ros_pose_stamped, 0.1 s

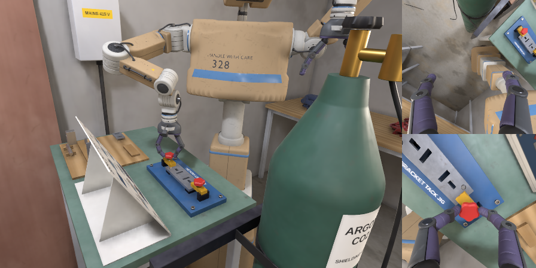R 254 -233 84, 0 0 -100, 5 -100 0, 32, tips 0 -24 145, 0 25 146. L 295 285 454, 0 0 -100, 0 -100 0, 126, tips 0 75 146, 0 -74 147. Base. Camera 1123 41 560, -91 -15 -39, -18 98 4
right_pose: {position: {x: 0.2541, y: -0.2330, z: 0.0841}, orientation: {x: 1.000, y: 0.025, z: 0.002, w: 0.002}}
right_gripper: {position: 0.0322}
right_thumb: {thumb_x: 0.0000, thumb_y: -0.0241, thumb_z: 0.1453}
right_index: {index_x: 0.0000, index_y: 0.0248, index_z: 0.1460}
left_pose: {position: {x: 0.2947, y: 0.2850, z: 0.4544}, orientation: {x: 1.000, y: 0.001, z: -0.001, w: 0.000}}
left_gripper: {position: 0.1261}
left_thumb: {thumb_x: 0.0000, thumb_y: 0.0745, thumb_z: 0.1460}
left_index: {index_x: 0.0000, index_y: -0.0740, index_z: 0.1466}
base: {forward: 0.0000, left: 0.0000, turn_left: 0.000}

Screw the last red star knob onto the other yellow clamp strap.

right_pose: {position: {x: 0.2539, y: -0.2332, z: 0.0838}, orientation: {x: 0.971, y: -0.239, z: -0.002, w: 0.000}}
right_gripper: {position: 0.0169}
right_thumb: {thumb_x: 0.0000, thumb_y: -0.0031, thumb_z: 0.1373}
right_index: {index_x: 0.0000, index_y: -0.0063, index_z: 0.1330}
left_pose: {position: {x: 0.2950, y: 0.2852, z: 0.4544}, orientation: {x: 1.000, y: 0.001, z: 0.000, w: 0.000}}
